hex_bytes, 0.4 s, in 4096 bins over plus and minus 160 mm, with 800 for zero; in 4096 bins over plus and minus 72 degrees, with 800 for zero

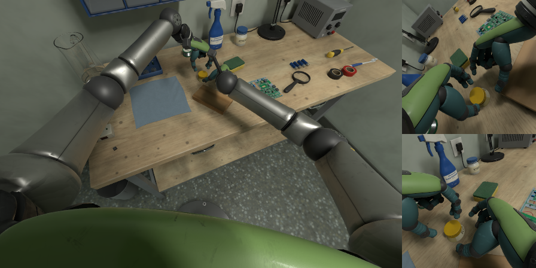R 44 482 582, -54 67 50, 68 -1 74, 44, tips 15 6 124, 15 87 125, 6 44 74, -10 41 66, -22 39 60. L 3 458 609, 1 100 0, -93 1 -37, 43, tips 15 -18 124, 24 -76 125, 7 -76 125, -10 -40 66, -22 -39 60. Camera 534, 0 87 49, 100 0 0

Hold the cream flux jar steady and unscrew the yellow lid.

7F882AA008428097BA89C8008008008008008008008008008008008008008008007EC7CC8968017FC7C38C3800800800800800800800800800800800800800800800
